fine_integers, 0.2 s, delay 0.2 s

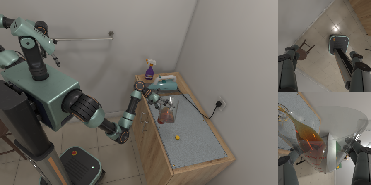R 465 -527 260, 7 -91 -41, -23 -41 88, 104, tips 0 -63 145, 12 59 147, -12 57 147. L 314 326 329, 0 0 -100, 0 -100 0, 126, tips 0 75 145, 12 -74 147, -12 -74 147. Camera -256 -635 1055, 65 29 -70, 51 -85 12
46531,-52746,26020,19870,-1810,2191,10405,0,-6314,14547,1151,5913,14669,-1152,5691,14702,31429,32614,32899,-31410,-1,36,12610,0,7515,14544,1151,-7409,14653,-1151,-7409,14653

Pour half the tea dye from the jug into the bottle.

46202,-52829,24416,20339,-3209,4170,8958,0,-2677,14462,1152,3082,14682,-1152,3264,14710,31409,32624,32901,-31411,-1,15,12610,0,7515,14544,1151,-7409,14652,-1152,-7409,14652
